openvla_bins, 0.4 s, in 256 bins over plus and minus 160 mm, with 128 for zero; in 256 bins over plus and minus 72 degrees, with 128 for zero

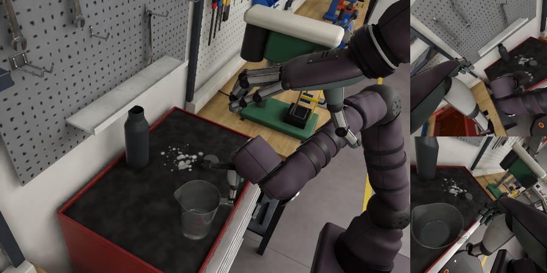R 70 140 835, -12 76 65, 11 -64 76, 60, tips 15 4 140, 21 80 141, 4 79 140, -12 80 136, -27 83 121. L 138 -14 489, -11 75 65, 89 37 -28, 114, tips 15 48 121, 21 -133 124, 4 -133 124, -13 -134 119, -31 -131 102. Camera 826, 12 -75 -65

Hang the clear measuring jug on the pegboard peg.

120 118 138 122 108 124 144 128 126 128 128 130 128 128 130 128 128 130 128 128 130 128 97 145 154 139 137 118 255 128 124 130 128 132 130 128 129 128 128 130 129 128 129 129
